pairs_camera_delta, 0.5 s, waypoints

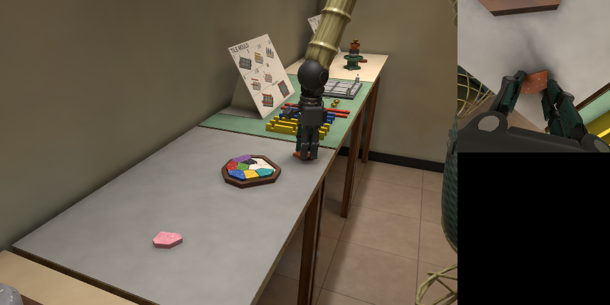R 238 -8 1185, 0 91 42, -6 -41 91, 44. Camera 517, -1 -91 -42

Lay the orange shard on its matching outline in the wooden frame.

position x=-20 y=-25 z=-17 rotation rx=-0.3 ry=-29.3 rz=-13.4 grip=-4
